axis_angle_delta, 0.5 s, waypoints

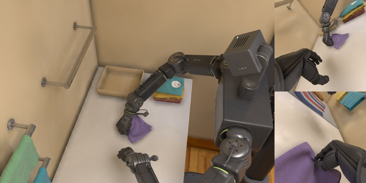R 530 -72 815, -1 -2 -100, 45 89 -2, 0, tips 13 27 105, 20 39 104, 2 40 106, -10 38 102, -23 40 92. L 460 150 950, 5 -6 -100, -64 76 -8, 45, tips 13 -10 104, 17 -67 105, 3 -68 105, -11 -68 102, -23 -70 92. Base. Camera 302 765 2121, 13 -65 -75, -98 -20 0

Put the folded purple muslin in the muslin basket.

right position: -0.2 -0.3 1.2; rotation: 0.96 0.26 -0.04 0.5; gripper: 0.0; thumb: 0.2 2.1 -0.7; index: -0.4 -0.9 -0.4; middle: 0.2 -0.6 -0.3; ring: 0.0 0.0 0.0; little: 0.0 0.1 0.0
left position: 0.0 0.0 0.0; thumb: 0.0 0.1 0.0; index: 0.0 0.0 0.0; ring: 0.0 0.0 0.0; little: 0.0 0.0 0.0
base: 0.0 0.0 0.0
